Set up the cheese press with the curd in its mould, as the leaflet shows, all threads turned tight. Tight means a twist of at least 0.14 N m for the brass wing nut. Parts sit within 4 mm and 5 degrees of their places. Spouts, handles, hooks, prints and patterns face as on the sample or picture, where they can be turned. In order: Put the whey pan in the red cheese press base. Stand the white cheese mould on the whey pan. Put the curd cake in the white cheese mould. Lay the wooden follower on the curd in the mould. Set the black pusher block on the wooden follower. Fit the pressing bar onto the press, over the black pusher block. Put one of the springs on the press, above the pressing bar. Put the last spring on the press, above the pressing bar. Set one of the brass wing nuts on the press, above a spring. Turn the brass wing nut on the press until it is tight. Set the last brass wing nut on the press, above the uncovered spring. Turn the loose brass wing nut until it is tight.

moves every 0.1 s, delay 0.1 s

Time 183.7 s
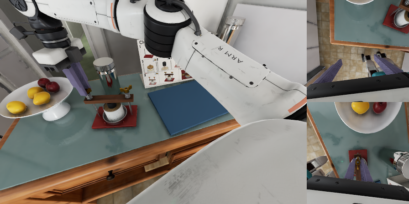C546 R433572331500600500525500597019e506514313 L406560253500600500585500552128e388494180 E469546

R500500499500550500500
R500500500500538500500
R500500500500524500500
R500500500500513500500
hold
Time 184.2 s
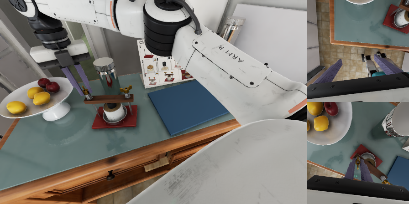C546 R433572331500600500585500552019e506514313 L406560253500600500585500552128e388494180 E469546

hold
R500500500500500500500
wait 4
R500500500500504500500
R500500500500508500500
hold
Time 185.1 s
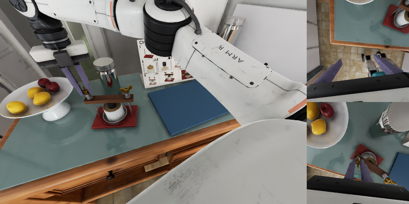C546 R433572331500600500588500548019e506514313 L406560253500600500585500552128e388494180 E469546

R500500500500503500500
hold
hold
R500500500500501500511
hold
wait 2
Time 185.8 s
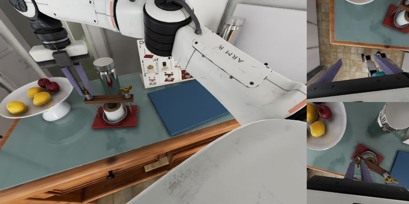C546 R433572331500600500590500543021e506514313 L406560253500600500585500552128e388494180 E469546

hold
hold
R500500500500500500514
hold
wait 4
R500491500
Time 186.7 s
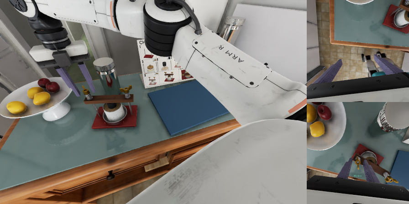C546 R433572331500600500590500543044e506514313 L406560253500600500585500552128e388494180 E469546

R501481499
R504471497
R510465494500500500526
R523469486e526477509
R534478478e541477517
